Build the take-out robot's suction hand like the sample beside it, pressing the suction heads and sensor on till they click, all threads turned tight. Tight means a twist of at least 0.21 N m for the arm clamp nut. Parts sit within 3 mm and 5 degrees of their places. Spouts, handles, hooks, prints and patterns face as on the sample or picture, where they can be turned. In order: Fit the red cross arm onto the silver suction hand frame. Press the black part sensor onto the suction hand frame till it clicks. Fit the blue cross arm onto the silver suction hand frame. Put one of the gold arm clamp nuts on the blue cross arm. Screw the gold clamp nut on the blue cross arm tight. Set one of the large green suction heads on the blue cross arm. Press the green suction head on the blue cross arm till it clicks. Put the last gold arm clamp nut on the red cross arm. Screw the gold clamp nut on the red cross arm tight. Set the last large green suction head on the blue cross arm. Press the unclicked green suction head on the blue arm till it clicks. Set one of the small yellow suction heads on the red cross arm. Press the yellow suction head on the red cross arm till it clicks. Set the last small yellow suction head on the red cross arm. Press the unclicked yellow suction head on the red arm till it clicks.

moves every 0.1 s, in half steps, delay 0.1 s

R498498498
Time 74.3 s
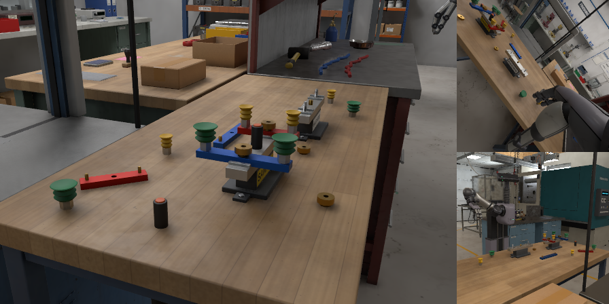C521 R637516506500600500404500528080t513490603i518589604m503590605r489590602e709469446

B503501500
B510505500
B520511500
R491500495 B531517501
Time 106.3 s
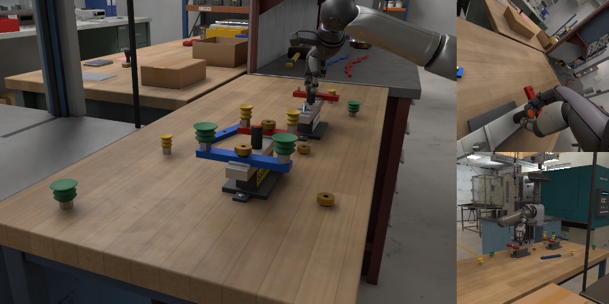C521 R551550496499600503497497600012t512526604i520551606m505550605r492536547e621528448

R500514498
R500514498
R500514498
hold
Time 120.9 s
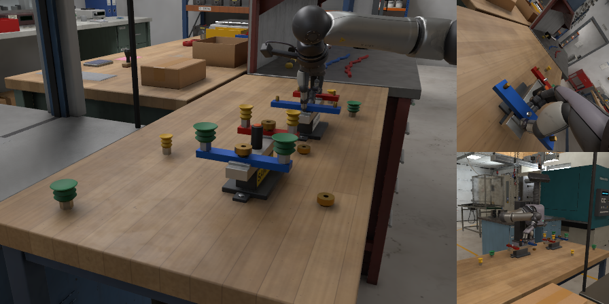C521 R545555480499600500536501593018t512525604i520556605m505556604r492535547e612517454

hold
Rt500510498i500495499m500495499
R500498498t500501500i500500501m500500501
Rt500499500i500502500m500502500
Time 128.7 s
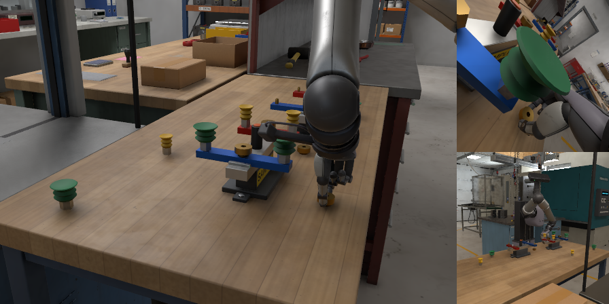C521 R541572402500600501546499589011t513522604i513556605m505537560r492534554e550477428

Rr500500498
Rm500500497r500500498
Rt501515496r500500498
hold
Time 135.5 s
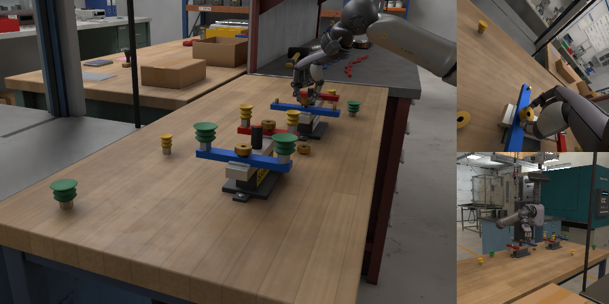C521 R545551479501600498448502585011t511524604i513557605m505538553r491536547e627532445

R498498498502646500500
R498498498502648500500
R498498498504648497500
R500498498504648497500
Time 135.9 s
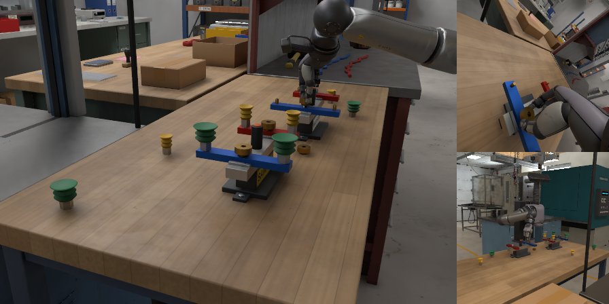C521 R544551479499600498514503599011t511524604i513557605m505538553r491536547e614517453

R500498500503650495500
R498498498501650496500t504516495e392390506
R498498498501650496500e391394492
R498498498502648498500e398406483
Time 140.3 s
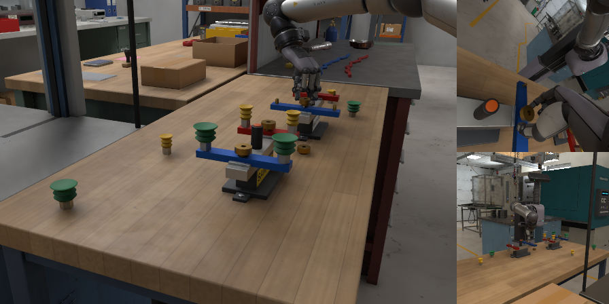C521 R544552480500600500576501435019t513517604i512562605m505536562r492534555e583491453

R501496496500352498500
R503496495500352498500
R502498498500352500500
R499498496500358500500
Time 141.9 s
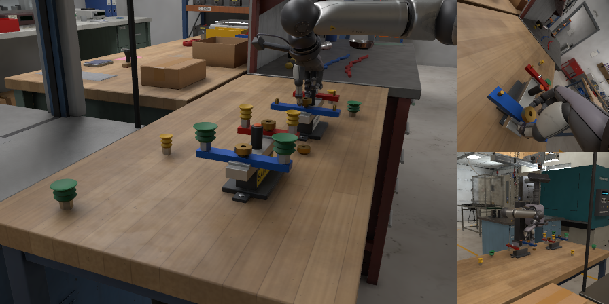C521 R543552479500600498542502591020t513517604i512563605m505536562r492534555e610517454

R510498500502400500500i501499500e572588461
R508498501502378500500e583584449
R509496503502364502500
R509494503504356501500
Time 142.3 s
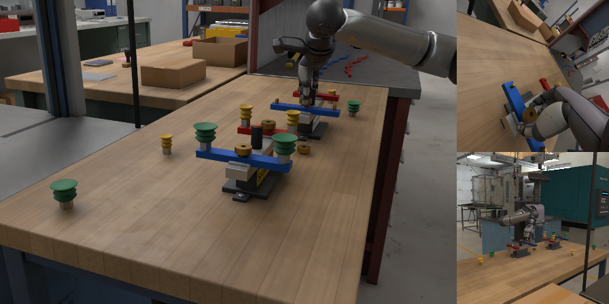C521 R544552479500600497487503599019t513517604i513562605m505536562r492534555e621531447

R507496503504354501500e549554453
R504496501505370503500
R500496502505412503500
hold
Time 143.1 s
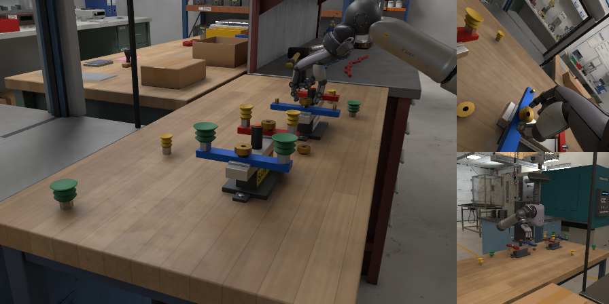C521 R545551479500600500415500553019t513517604i513562605m505536562r492534555e627538441

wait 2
R500500498500502500500t500501501i499497500
R500500498500506498500t500504501i499495500
R500500498500512498500t500504500i500495500
R500498498500524500500t500505500i500494500
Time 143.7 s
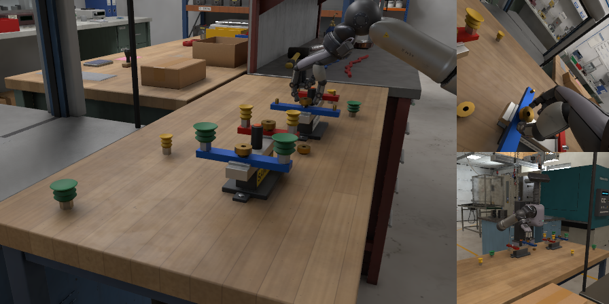C521 R545552479500600499416500554016t513519605i512559606m505536562r492534555e627538441

R500498498500560500500i500498500
R499500496500598498500t500505499i501494499e483482519
R497498496500626498500t501511497i502487496m500500498r500500498
R497498496502640500500t502518494i503480493m500500497
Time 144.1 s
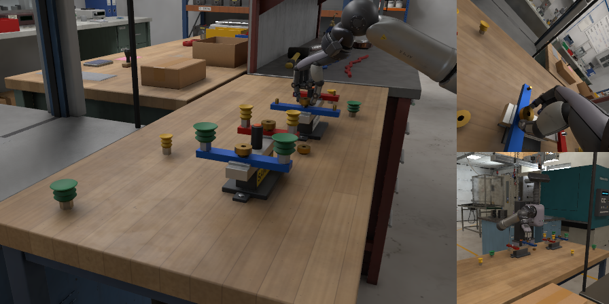C521 R545552479501600498447502584011t512523604i513558606m505536562r492534555e625535444

R498498498504646499500i503479492r500500497e435404558
R498496498504648499500t503518494i503479493m500500497
R498496498504648499500m500500497r500500498
R500496498504648497500r500500498
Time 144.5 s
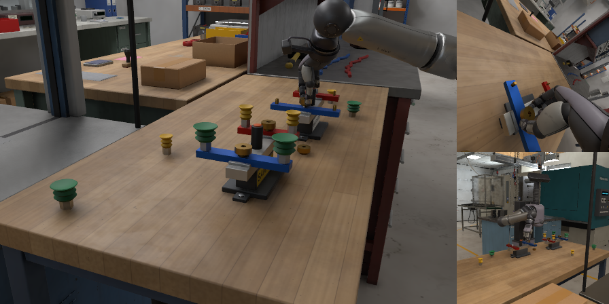C521 R544552479500600498513502599010t511524604i514557605m505536558r492534552e614519453

R500496500504650497500m500500497r500500498
R500496500501650496500
R500498498502650498500t505518494m500500498r500500498e387386491
R498498498502650498500e391398478
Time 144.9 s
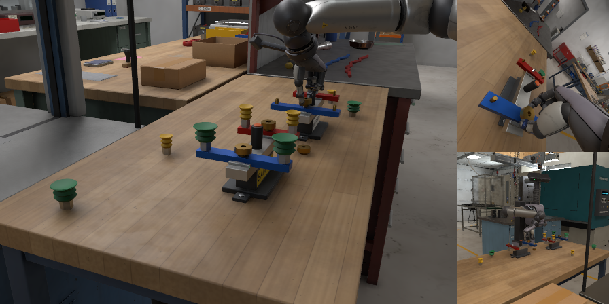C521 R544552479500600498581501559010t512524604i514556605m505536555r492534550e597497455

R498496500504650499500m500501498r500501498e400422475
R498496500504650499500
R498496500502648500500
R498496500502648500500
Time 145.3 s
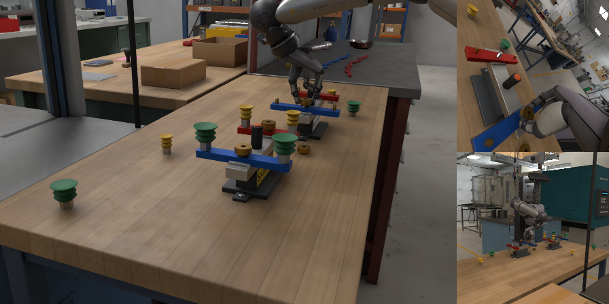C521 R544552480500600500596500471010t512524604i514556605m505537553r492535548e584488452

R500496500500648500500r500501499
R500496500500648500500
R500498500500648500500
R502496500498646500500
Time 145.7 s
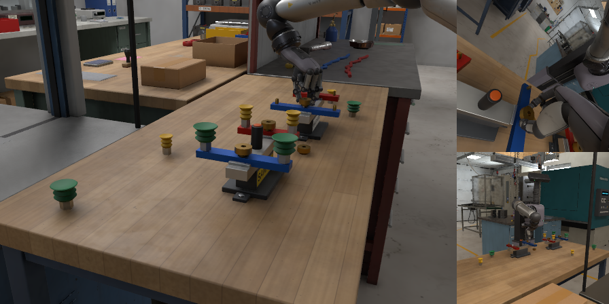C521 R544552480500600500554500416010t512524604i514557606m505537553r492536547e586492453

R504496501498644500500
R504498499498640500500e629586508
R499500496498636500500t505517495e630644500
R497500494498634502500e617668484
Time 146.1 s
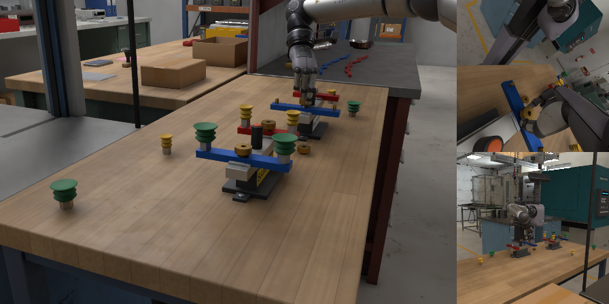C521 R545552480501600501479501402010t511525604i514558606m505537553r492536547e604503455

R497498494498636502500
R502496498500644502500
R504496499502648502500
R504496499502650502500t504520493i501482493
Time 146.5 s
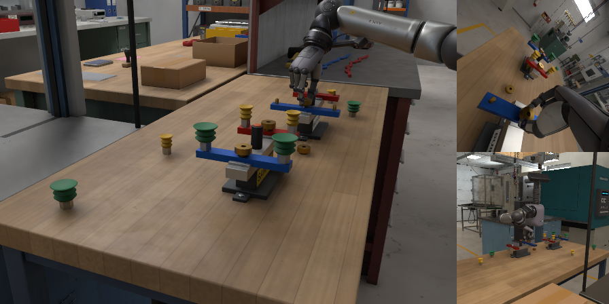C521 R544552480502600499413501451011t513523605i514555605m505537553r492536547e618527450

R504496499503622504500
R504496497503578504500
hold
R500496498
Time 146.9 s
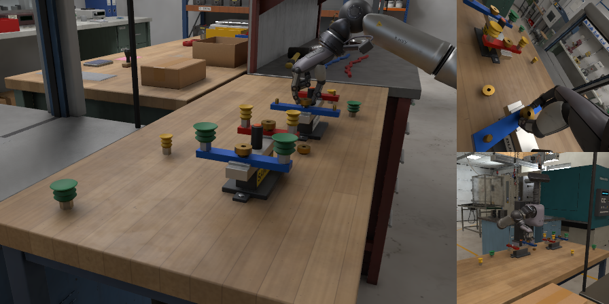C521 R545552480501600499400501499010t515524604i512557605m505537553r492536547e625534444

R500496498
Rt501518494
Rt501517495i503481494
Rt500508498i501491498
R500496498500498500500t501500500i500501500
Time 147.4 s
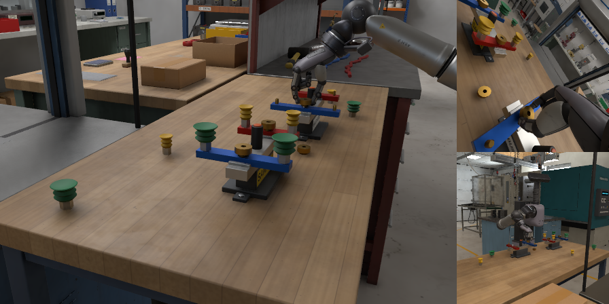C521 R545552480500600499400500503011t515524604i512557605m505537553r492536547e626535444

R500496498500492500500t500499500i500502500
R500498498500484502500t500497500i500503500
R500498498500456500500t500496500i500503500
R500500498500418500500t499495500i500503500m500499503r500499502
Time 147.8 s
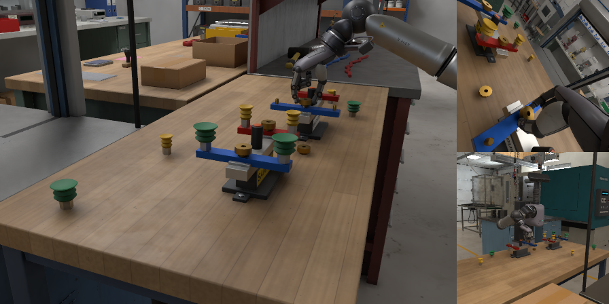C521 R545552479500600499400500494015t515521604i512560605m505537553r492536547e625534445

R498500500500384500500t498496500m500500505r500499504
R498498500500364502500t498497500m500500505r500499505
R496496501500356502500m500500505r500499505
R498494500501354504500t499499500m500500505r500499504
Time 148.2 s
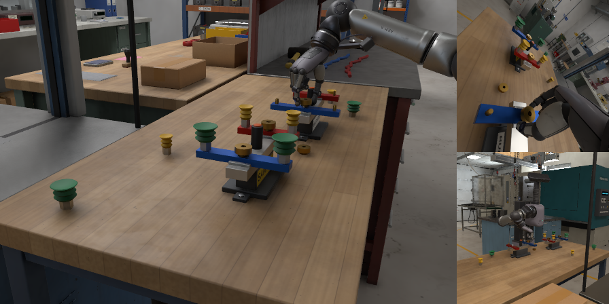C521 R545552479501600500434501425020t514517604i512563606m505537559r492534553e615522452

R500494502501354504500m500499503r500499503
R500494502499354504500m500500502
R496494501498354502500m500500501r500500501
R491494497498354502500r500500501
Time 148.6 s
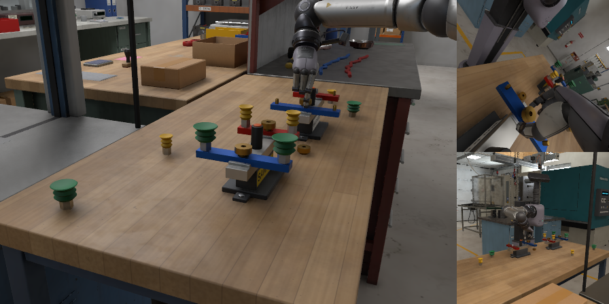C521 R545552480501600500497500400020t513517604i512563606m505536561r492534555e597499455

R491496495498352500500
R495498493498352500500
R497498494498352500500e452454482
R499498494498352500500
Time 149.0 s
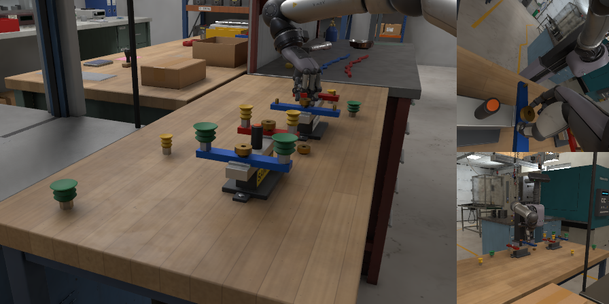C521 R544552480500600500577500437020t513517604i512563606m505536562r492534555e584493453

R499496496498352500500e500452486
R501496496500352500500
R502496498500352500500
R501498496500354500500
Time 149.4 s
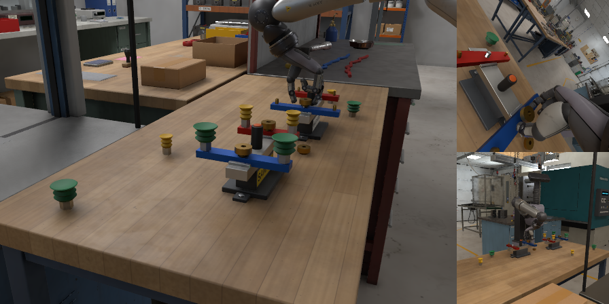C521 R544552480500600500600500502020t513517604i512563606m505536562r492534555e586486451

R499498496500374500500
R497498494500406500500
R497498494500436500500
R497498496500452500500
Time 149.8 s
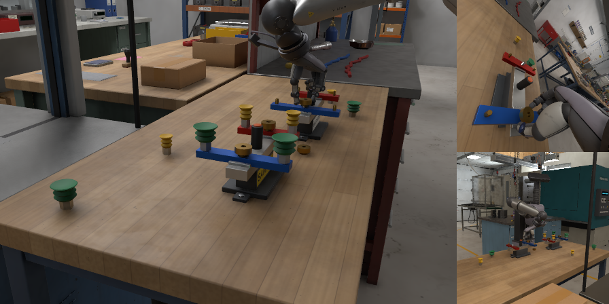C521 R544552479500600499580501560020t513517604i512563606m505536562r492534555e596487452

R500498498500460500500
R500498498500462500500
R499500496500462500500e533528504
R497500494500460500500e545598517
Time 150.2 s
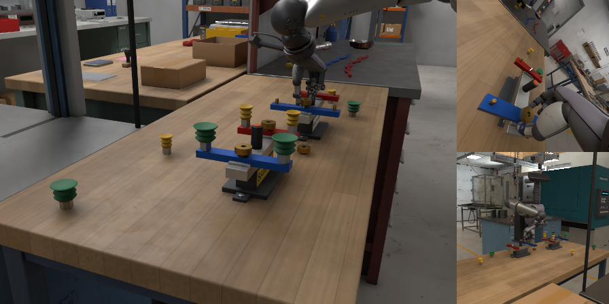C521 R544552479500600499567501574020t513517604i512563606m505536562r492534555e601489453

R497500496500452500500
R500500498500442500500e556706505
R504498499500432502500e555678487
R508498499502422502500i501499500e556630472
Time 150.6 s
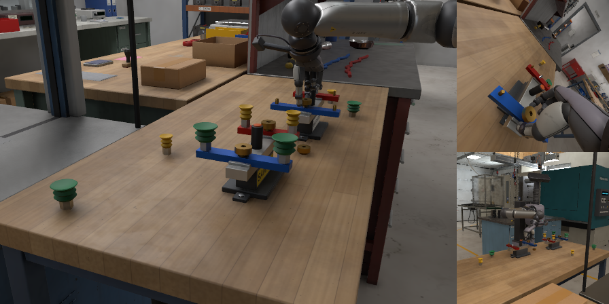C521 R543552479500600498540502592020t513517604i512563606m505536562r492534556e609515454

R510498500502402502500e577590462
R511496502502382500500e583576453
R511496502504366499500i500499500e584578443
R509494503504358501500
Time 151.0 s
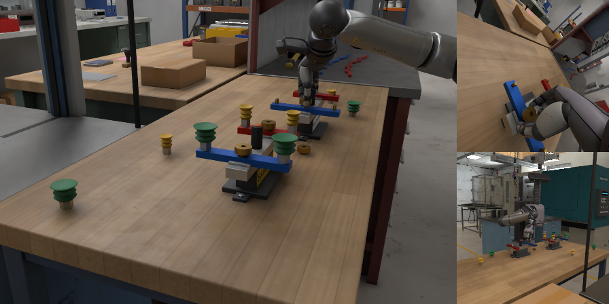C521 R544552479500600497482503598020t513517604i513563606m505536562r492534556e621530448

R505496503504354501500
R503496504505364503500
R500496502505402503500
hold
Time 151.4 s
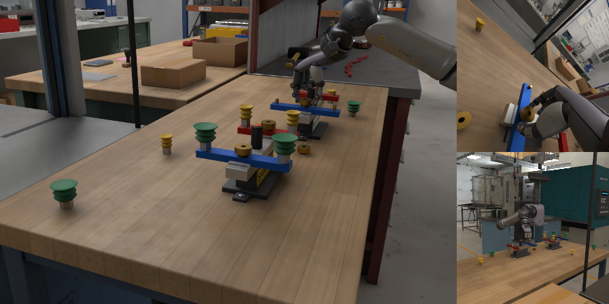C521 R545552479500600499421501561020t513517604i513562606m505536562r492534556e628536442

hold
hold
hold
hold
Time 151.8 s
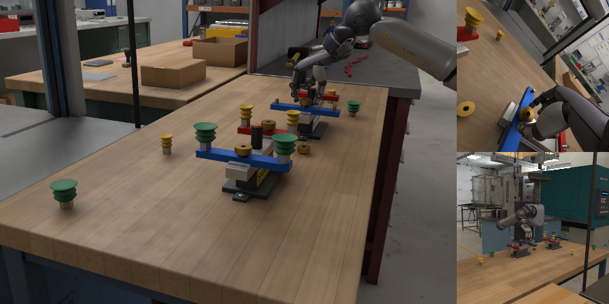C521 R545552479500600500415500553020t513517604i513562606m505536562r492534556e629537441

Rt500505500i500494500
R500500498500504500500
R500500498500510500500i500494500
R500500498500524500500t499504500i500499500e496504501
R499500496500560498500t499504500
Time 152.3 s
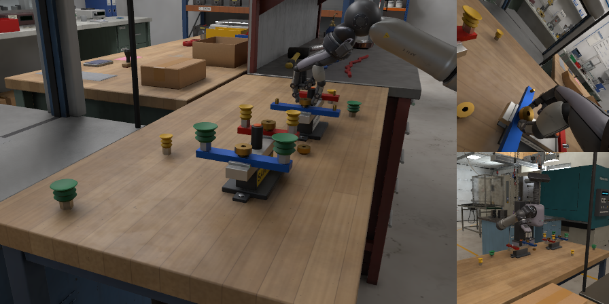C521 R545552479500600499420500560013t513522605i513559606m505536562r492534556e629537441

R499500496500598498500t500505499i501491498r500500499
R497498496500626498500t501510497i502484496m500500498r500500498e465464534
R496498499502640500500t502516495i503478493m500500497r500500497
R498496498502646500500t503516494i503478492
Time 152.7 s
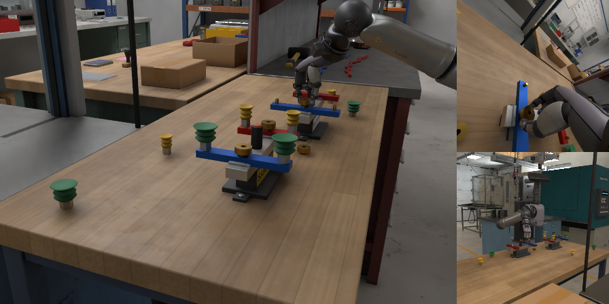C521 R545552479501600498464503593010t512524604i513557606m505536560r492534554e624532446

R498496498504648499500t503518494i503478492m500500497r500500498
R498496498504648499500t504518494m500500497r500500498
R500496498504650497500r500500498
R500496498504650497500m500500497r500500498
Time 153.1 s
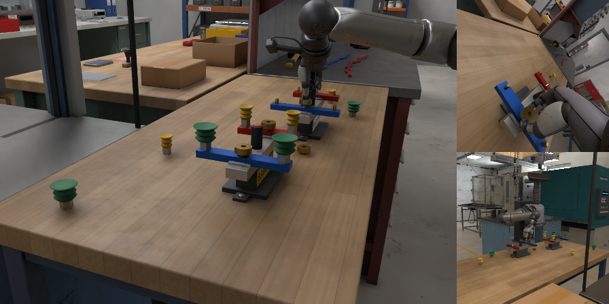C521 R544552479499600498551502586010t511524604i513556605m505537557r492534551e610513454

R500496498503650495500
R498496498501650496500t505518494m500500498r500500498e387380489
R498496498502650498500e388394477
R498496500504650499500m500501498r500501498
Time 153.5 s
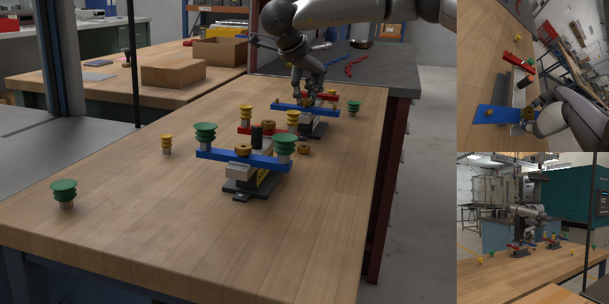C521 R545552479501600498595500532010t513523604i513556605m505537555r492534549e592493454

R498494500504650499500
R498496500502648500500
R498496500500646500500
R500496500500646500500r500501499
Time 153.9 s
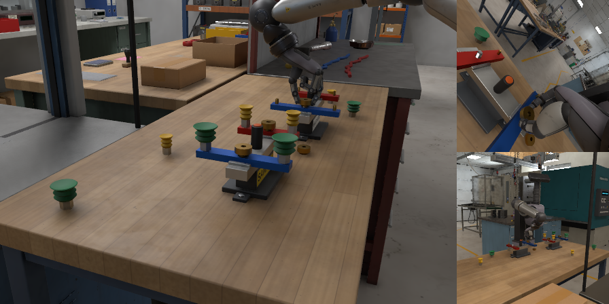C521 R544552480500600500583500444010t513524604i513556605m505538553r492535548e583490452

R500496500500648500500
R500496502500648500500
R502496502500648500500
R504496501498648500500
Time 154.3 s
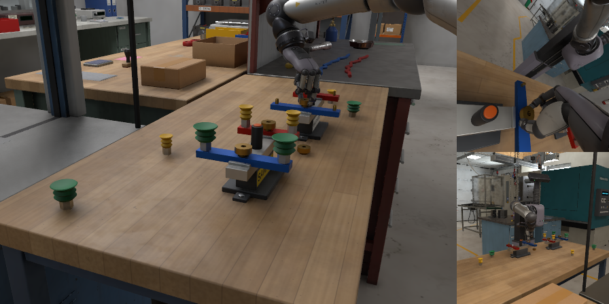C521 R545552480500600501517501401010t513525604i513557606m505538553r492536547e589495454

R504498497498648500500
R499500496496646501500e635644495
R497500494498646502500t504515495r500501500e622668477
R499498496498648502500
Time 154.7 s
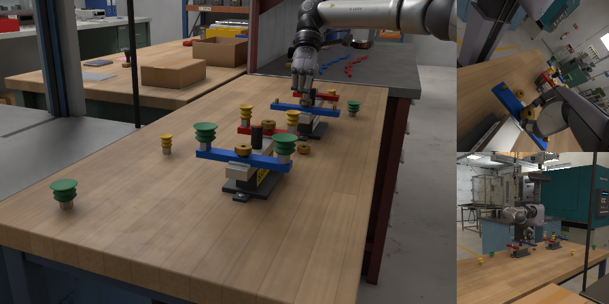C521 R544553480502600500442500419011t513523604i513556605m505538553r492536547e609512455

R504496499500652502500t503518494i503480493
R504496499502652502500
R504496499503644504500
R504494499503606504500
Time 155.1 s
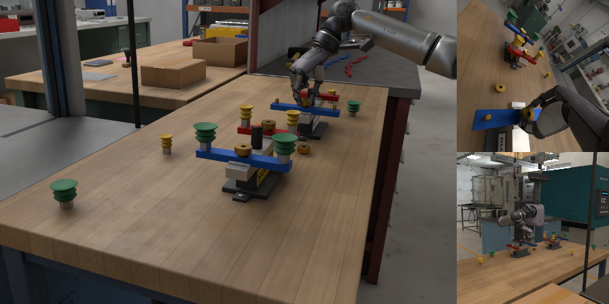C521 R545553480502600499403502476011t512523604i514556605m505538553r492536547e623531447

hold
hold
R502496498502510502500
hold
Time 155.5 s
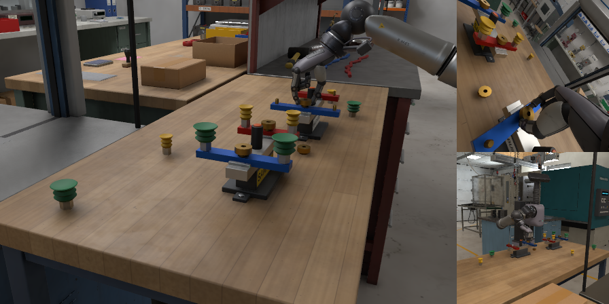C521 R545552480500600499400500503011t513523604i515556606m505538553r492536547e626534444

Rt504519494
hold
Rt504514496i501485495
R502496498500498500500t501505499i500495499
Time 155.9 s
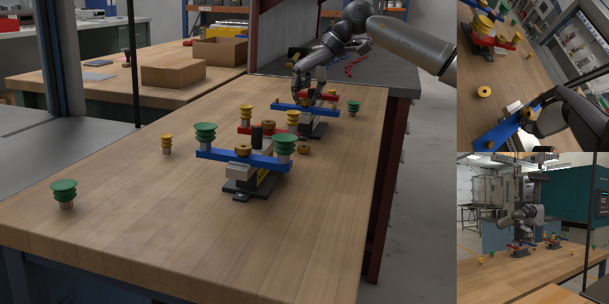C521 R545552480500600499400500503011t513523604i514556606m505538553r492536547e626534444

R502496498500494500500t500499500i500501500
R502496498500488500500t499497500i500502500
R500498498500476500500t500496500i501502500
R500498498500442500500t500495500i501503500
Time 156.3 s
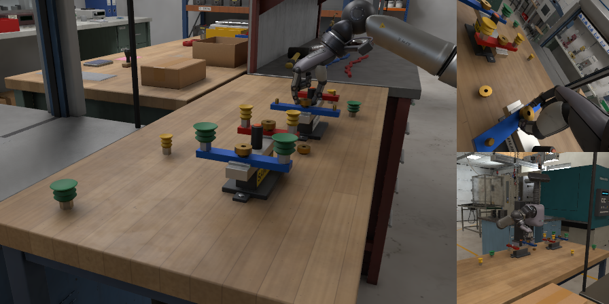C521 R545552480500600499400500495015t513520604i515560606m505538553r492536547e626533444

R500500498500404500500i500503499m500499504r500498504
R498498500500374502500t500497500i499502499m500499506r500499504
R498498500500360502500i498501499m500499507r500499504
R498496500501354504500m500500505r500499505
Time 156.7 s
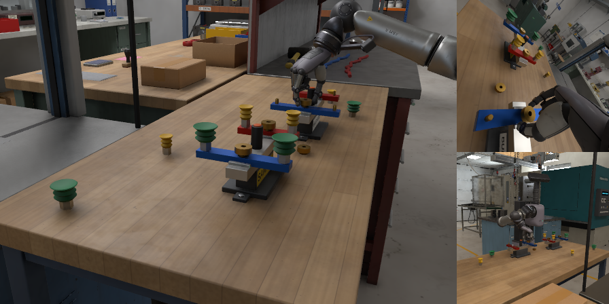C521 R545553480502600499419501442019t513517604i514562605m505536558r492535551e618524451

R498494500501354504500i499500500m500500504
R498492502499354504500
R498492502498354502500r500500502
R494494499498354502500
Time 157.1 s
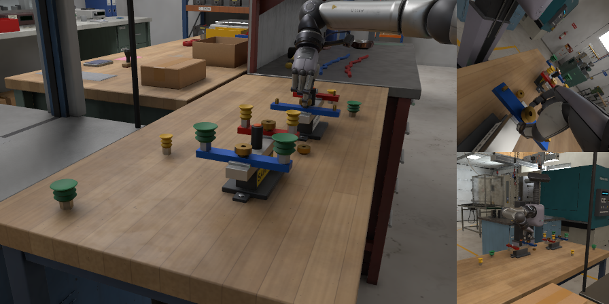C521 R545552480501600500485500401020t513517604i513562605m505536562r492534555e600501455

R493496495498352502500
R493498495498352502500
R495498495498352500500e440462484
R497498494498352500500e460450480
